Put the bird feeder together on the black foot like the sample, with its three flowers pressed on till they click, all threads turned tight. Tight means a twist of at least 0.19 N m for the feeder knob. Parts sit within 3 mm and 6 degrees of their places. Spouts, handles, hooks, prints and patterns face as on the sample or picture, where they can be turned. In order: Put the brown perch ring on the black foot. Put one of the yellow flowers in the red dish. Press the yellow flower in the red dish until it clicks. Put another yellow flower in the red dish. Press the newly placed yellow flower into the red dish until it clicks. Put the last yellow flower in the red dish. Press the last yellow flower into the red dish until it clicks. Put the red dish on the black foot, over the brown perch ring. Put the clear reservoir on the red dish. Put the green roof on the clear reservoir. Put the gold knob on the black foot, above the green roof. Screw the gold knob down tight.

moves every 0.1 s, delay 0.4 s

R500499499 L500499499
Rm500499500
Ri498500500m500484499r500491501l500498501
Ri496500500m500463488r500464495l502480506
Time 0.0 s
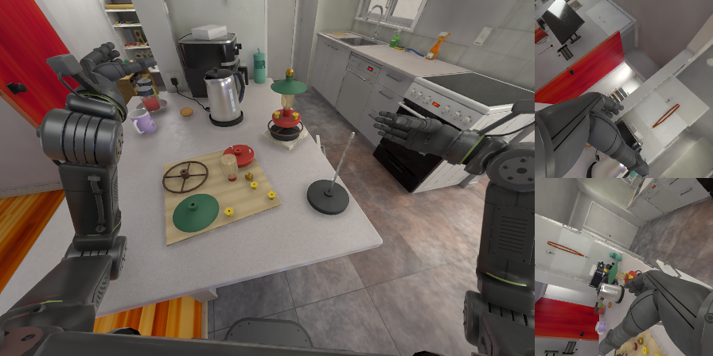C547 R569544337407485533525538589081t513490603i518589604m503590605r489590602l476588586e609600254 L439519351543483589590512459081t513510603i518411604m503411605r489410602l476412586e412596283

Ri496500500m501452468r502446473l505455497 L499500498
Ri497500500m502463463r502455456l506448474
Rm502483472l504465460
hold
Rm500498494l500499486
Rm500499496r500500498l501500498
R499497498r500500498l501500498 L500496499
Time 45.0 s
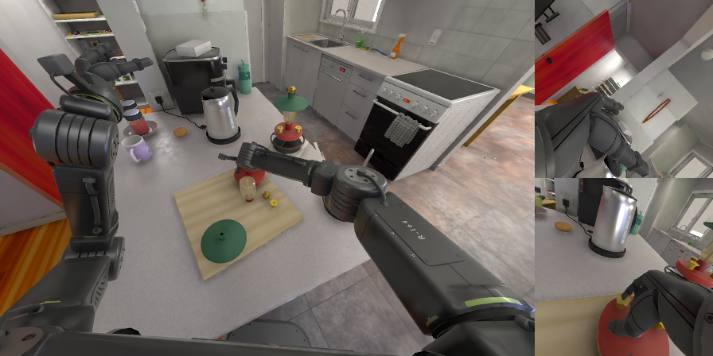C547 R476619378466593510513494599025t513514604i513566606m505537563r492534555l482532550e547568304 L437518349543483589590512459081t513510603i518411604m503411605r489410602l476412586e409596282

R553493487500495500500i500502500
R554502481500495500500
R548509470500495500500e559505485
R540515457500495500500e555506482
R533519447499494500500
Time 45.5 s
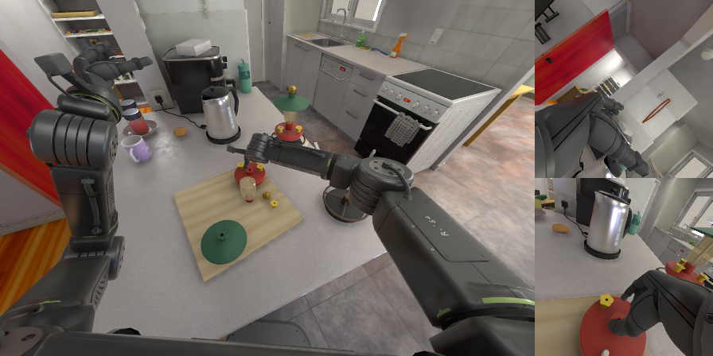C547 R488611376465593508510495599023t513515605i512563606m505537563r492534555l482532550e565564304 L438518349543483589590512459081t513510603i518411604m503411605r489410602l476412586e410596281

R529522442499494500500
R526522442498495500500
R523521446498495499500
R518517455498496499500
R513513467e521504484
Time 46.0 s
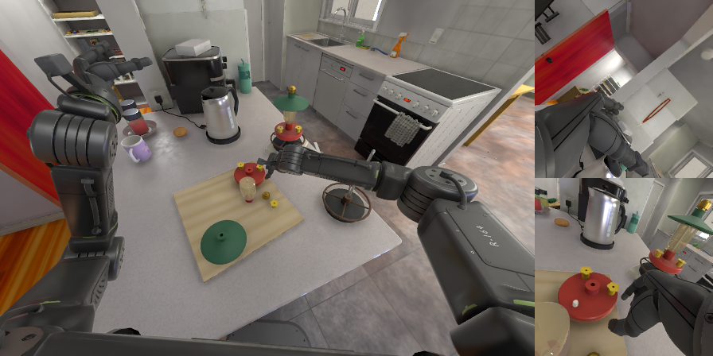C547 R505615364465593507504494600023t513515605i513564606m505537563r492534555l482532550e584565299 L438518349543483589590512459081t513510603i518411604m503411605r489410602l476412586e409596281

R507509479499498500500e513501490
R503505489
hold
hold
R499500498
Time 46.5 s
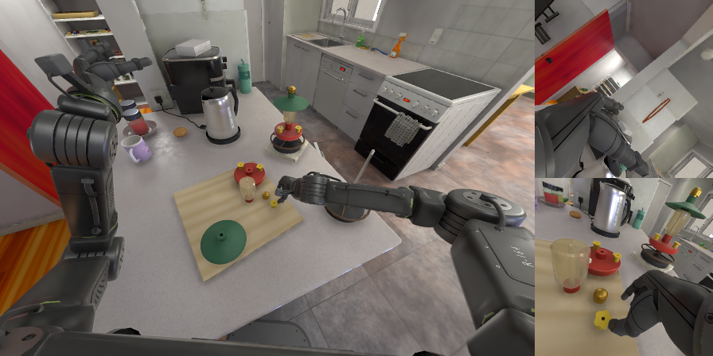C547 R514622344465593503497496600023t513515605i513564606m505537563r492534555l482532550e598570289 L437518349543483589590512459081t513510603i518411604m503411605r489410602l476412586e409596281

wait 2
R496502498
R492505498
R487510498
R484513498t500503500i500496500
R485515499t500505500i500494500
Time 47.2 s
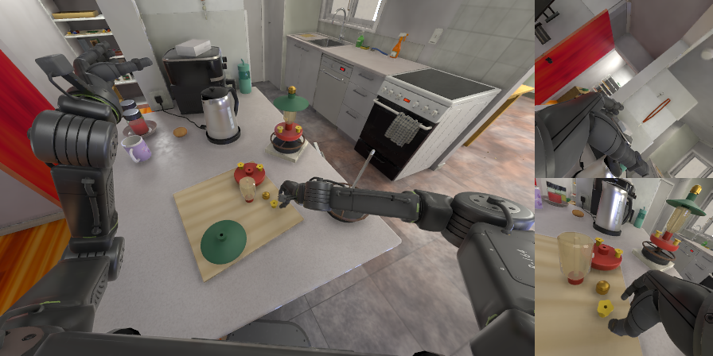C547 R515623341464593502496496600023t513515605i513564606m505537563r492534555l482532550e600570288 L437518349543483589590512459081t513510603i518411604m503411605r489410602l476412586e409596281

R488514499t500505500
R493512498t500505500i500494500
R496508498t500504500i500494500
Rt500504500i500494500
Rt500504500i501494500
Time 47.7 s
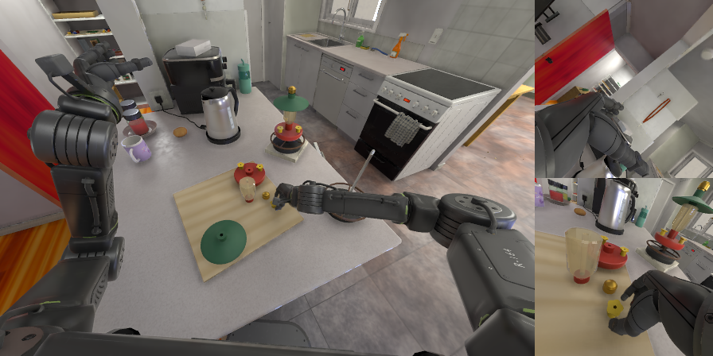C547 R510628341464593502496496600018t513518605i513560606m505537563r492534555l482532550e596574289 L437518349543483589590512459081t513510603i518411604m503411605r489410602l476412586e409596281

R499501499t500504500i501494500
Rt500505500i501493500
Rt500504499i500496499
Rt500508498i501492497m500500498r500500499l500501499
Rt501513496i502488495m500500497r500500497l501500498
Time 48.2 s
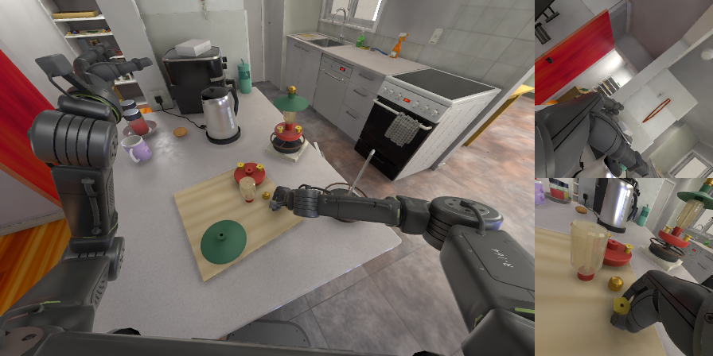C547 R509630341464593502496496600010t513523605i513553606m505537563r492534555l482532550e595576289 L437518349543483589590512459081t513510603i518411604m503411605r489410602l476412586e409596281

hold
Rt501514496i502488496m500500497l501500498
Rm500500497r500500498l500500498
Rt500509498i500492498r500500498l500500498
Rt500506499i500495499m500500497r500500498l500500498
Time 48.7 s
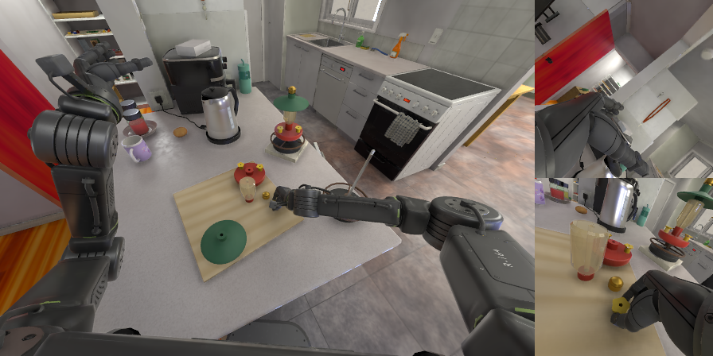C547 R509630341464593502496496600007t513524605i514549605m505537561r492534554l482533549e595576290 L437518349543483589590512459081t513510603i518411604m503411605r489410602l476412586e409596281

R498501500r500501498
Ri501494498l500501499
Rt500507498i501493497
Rt500508498i501492497
Rt501510497i501491497m500500499r499501499l500501499
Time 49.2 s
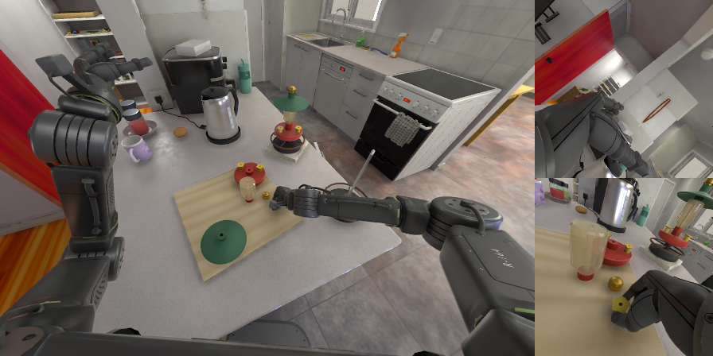C547 R509630341464593502496496600006t513525605i513550606m505537557r492534551l482533546e595576289 L437518349543483589590512459081t513510603i518411604m503411605r489410602l476412586e409596281

Rt501511497i501491497m500500498
Rt501512497i502490497r500501498l500501498
R499498499t501513496i502488496m500501498
R499494499
R498486500t501511497i501490497r500501499
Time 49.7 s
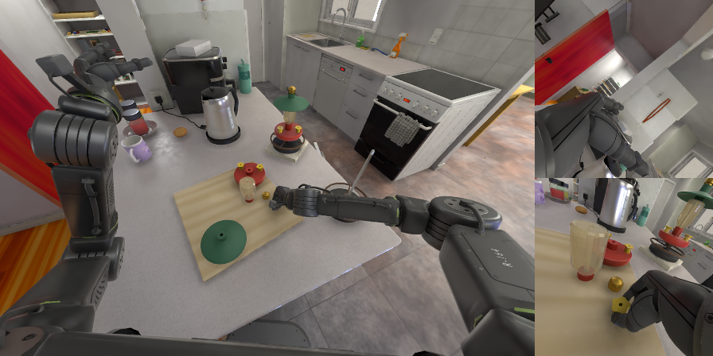C547 R509630341464593502496496600006t513524605i513549605m505537555r492535549l482534545e594576290 L437518349543483589590512459081t513510603i518411604m503411605r489410602l476412586e409597281

R497477501500498500500t501507498i501494498e503484505
R494470505500495500500t501505499i501495499m500499501r500500501l500500501e501478508
R490466510500491500500m500499502
R484467518500486500500r500499502
R478470525500482500500m500500502l501499501
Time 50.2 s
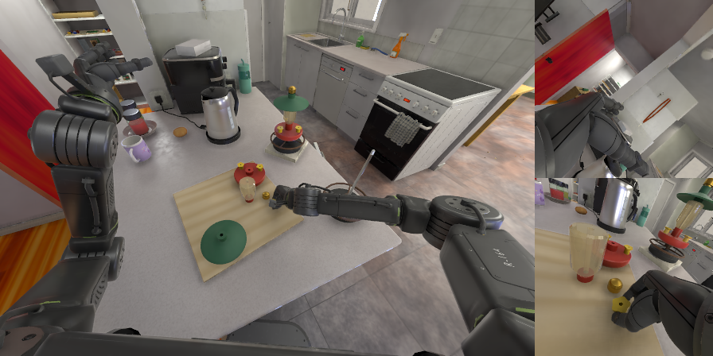C547 R509629341464593502497496600006t513525604i513549605m506538553r492536547l482535543e595575290 L437518349543483589590512459081t513510603i518411604m503411605r489410602l476412586e409596281

R474476530500478500500
R472482533500476500500t501508498i501493497
R471491535501475500500t501509498i501492497
R471500536501475500500t501510498i501491497m500500499r500500499l500501499
R471507535501477501500t501511497i502490497m500500498
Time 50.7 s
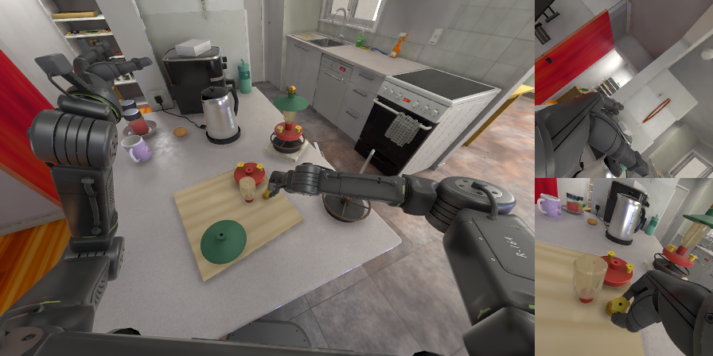C547 R505616347465593497482497598006t513525604i513550606m506537555r492535549l482535544e593565295 L437518349543483589590512459081t513510603i518411604m503411605r489410602l476412586e409596281

R473511532501479501500t501512496i502489496r500501498
R477512525501482501500t501512496i502488496m500500498l500500499
R483511517501487501500
R489508508501492500500
R495505502501496500500
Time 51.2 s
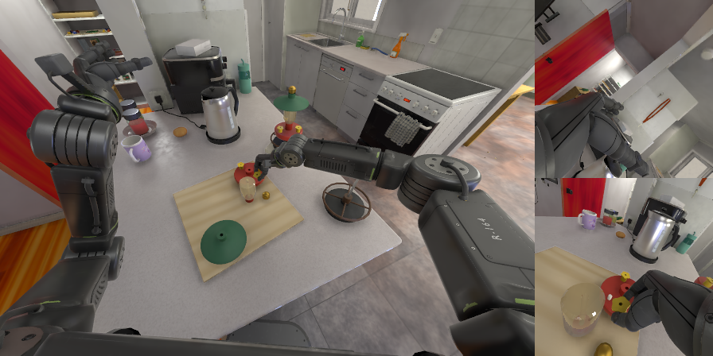C547 R493613363469594483447497585005t513526604i514549605m506537555r492535549l482535544e573561303 L438518349543483589590512459081t513510603i518411604m503411605r489410602l476412586e409596281

hold
Rt501508498i501492497
Rt500505499i500495498m500500501
Rr500499501l500500501
Ri500495499m500500502r500499502
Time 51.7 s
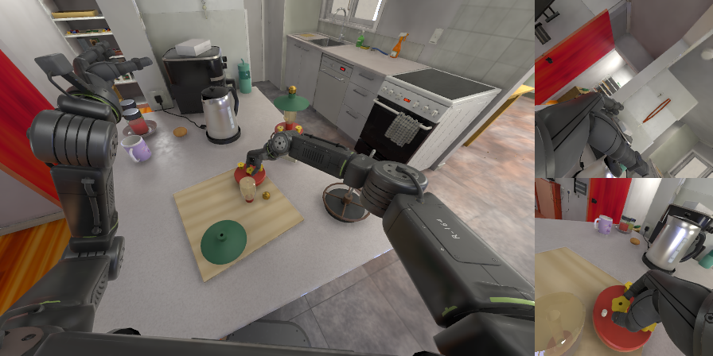C547 R488617369471593479434496575005t513526604i514549605m506537553r492536547l482535543e564566304 L438518349543483589590512459081t513510603i518411604m503411605r489410602l476412586e410596281

Rt501506499l500500502
R499499497
hold
R499499497
hold
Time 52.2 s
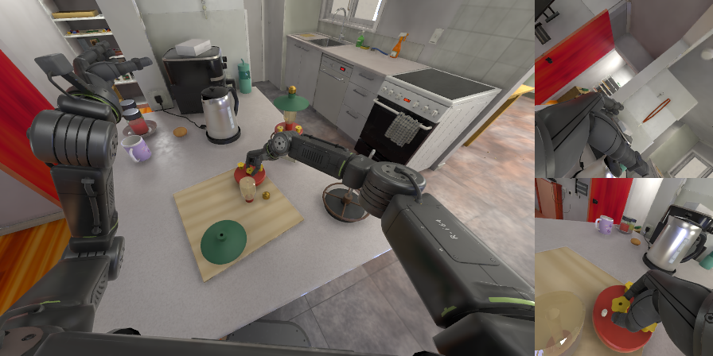C547 R487617369471593480434496575006t513525604i513550605m506537554r492535548l482535544e563566304 L438518349543483589590512459081t513510603i518411604m503411605r489410602l476412586e409596281

hold
R498501495498500502500
R496502494496500505500
R493505491492500508500
R491507489490500511500
R492509490491500510500
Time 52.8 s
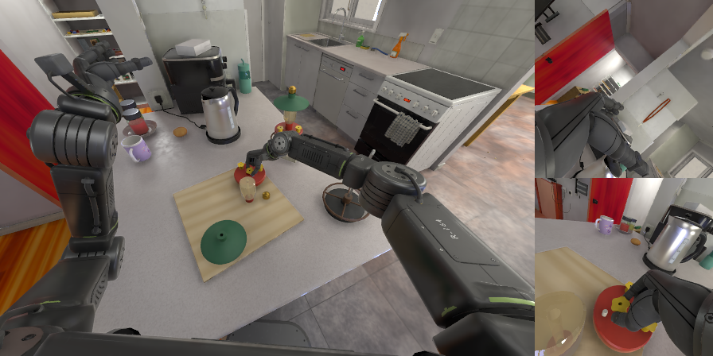C547 R487617369471593480434496575006t513525605i513550606m506537555r492535549l482535545e563566304 L438518349543483589590512459081t513510603i518411604m503411605r489410602l476412586e409596281

R494510492493500508500
R496510494
R497509495
R498507497t500506498i501493498m500500501
R499505497t500505499i501495499
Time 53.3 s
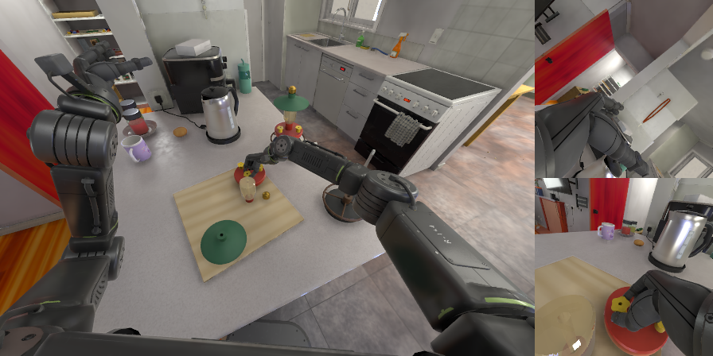C547 R485619366460586470435496576006t513525605i513550606m506537555r492535549l482535545e562571303 L438518349543483589590512459081t513510603i518411604m503411605r489410602l476412586e409596281

Rt499501500i500499500m499500500
R500503498t500499500i500502500m500500499
Rt500498500i500503500
Rt500497500
Rt499496500i499504500
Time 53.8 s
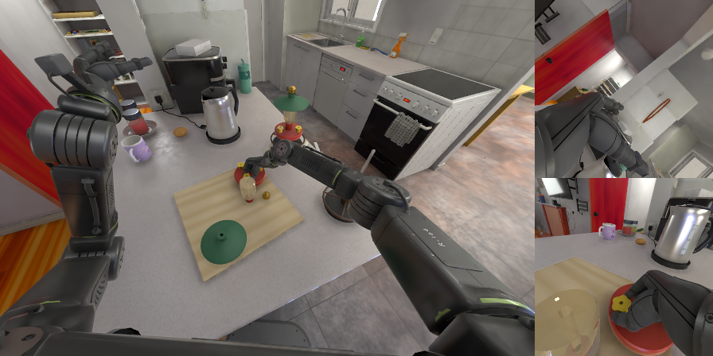C547 R484622365457584467435496576004t514526604i513549606m506537556r492535549l482535545e560574302 L438518349543483589590512459081t513510603i518411604m503411605r489410602l476412586e409596281

Rt500494500i499507500m500500501r500500501l500500501
Rt499490500i499512500m500500502l500499502
Ri500511500m500498504r500500502l500499503
Rt500495500m500498504l500499502
R499498497501500499500t500498500m500500505
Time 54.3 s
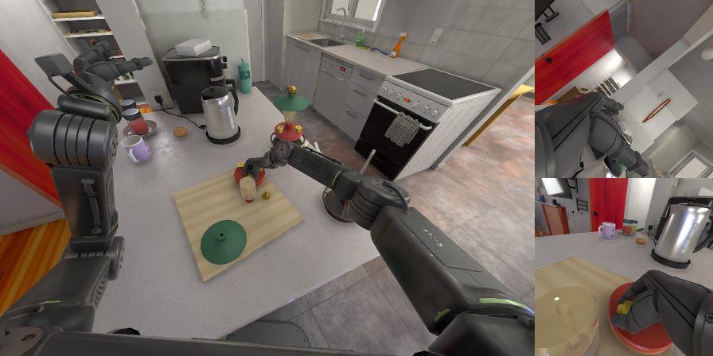C547 R484623365458584467435496576010t513522604i513553606m506537555r492535549l482535545e560575302 L438518349543483589590512459081t513510603i518411604m503411605r489410602l476412586e409596281

R499495497502500497500r500500502l500500501
R499490497505500494500
R498485497508500491500l501500501e505481506
R498483496509500490500r500499503l501499502
R498483496509500491500m500500501r500500502l501500501
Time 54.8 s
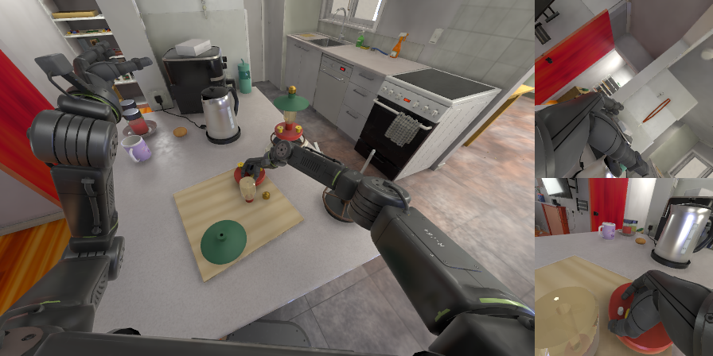C547 R484623365458585468435496576024t513514604i513565606m506536560r492535551l481533548e560575302 L438518349543483589590512459081t513510603i518411604m503411605r489410602l476412586e409596281

R498487496507500493500r500500501l500500501
Rr500499501
hold
R499499498500500499500
hold
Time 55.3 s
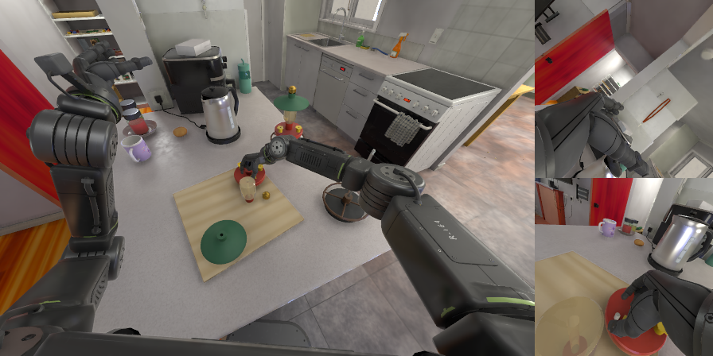C547 R484617365469593478434496575025t513514605i513565606m506537562r492535555l482533550e564566304 L438518349543483589590512459081t513510603i518411604m503411605r489410602l476412586e409596281

hold
R501499499
R504499501
R510498505
R515498508
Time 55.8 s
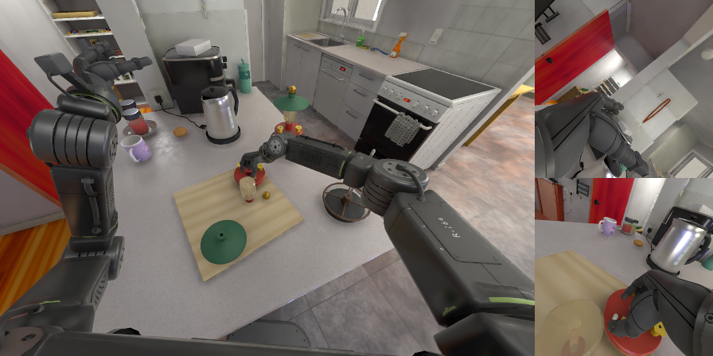C547 R484616365471593479434496575025t513514605i513565606m506537562r492533556l482533550e564564304 L438518349543483589590512459081t513510603i518411604m503411605r489410602l476412586e409596281

R519498510
R519498510
R516498508
R511499505
R506499502
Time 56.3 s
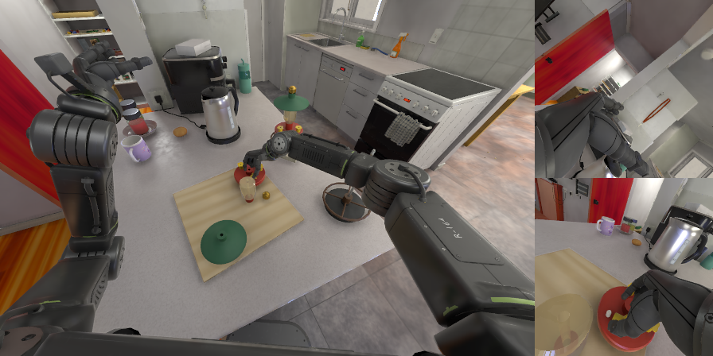C547 R488616368471593479434496575025t513514605i513565606m506537562r492533556l482533550e565565304 L438518349543483589590512459081t513510603i518411604m503411605r489410602l476412586e409596281

hold
hold
hold
R499501497501501502500t500503500i500497500
R498502496503501505500
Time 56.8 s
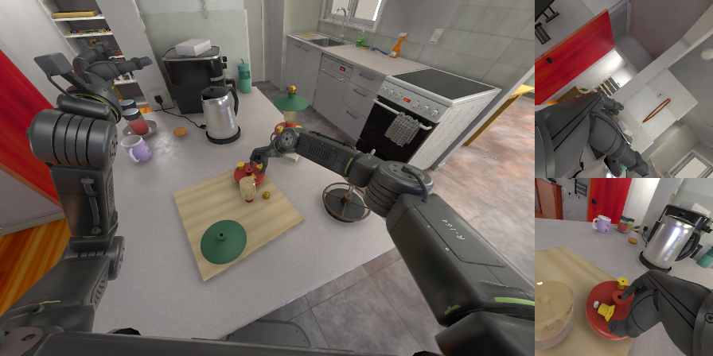C547 R493615371471593479434496575025t513514605i513565606m506537562r492533556l482533550e566565304 L438518349543483589590512459081t513510603i518411604m503411605r489410602l476412586e409596281

R496505494504502511500t500508499i500492499m500500498r500501498l500500499
R495507493506503515500t500501500i500499500m499500500r499500500l500499500
R496507493505503515500t500505499i500495499r500500499
R497506493505503512500t500499500i500501500m500500501r500500501l500500501
hold
hold
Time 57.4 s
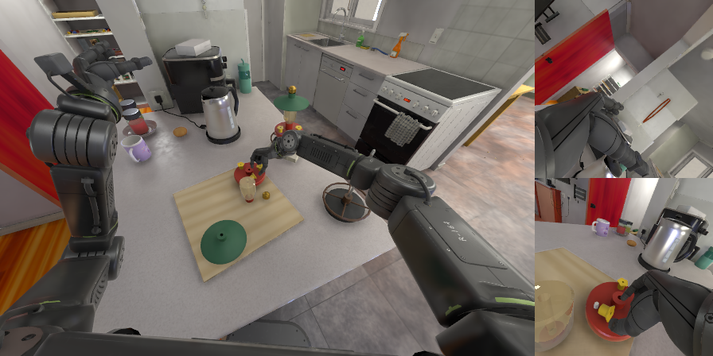C547 R493616371466592481435491576020t513517604i513561605m506537562r492534555l482533550e568568303 L438518349543483589590512459081t513510603i518411604m503411605r489410602l476412586e409596281

hold
hold
R497500496
R495500494
R492502492500501501500
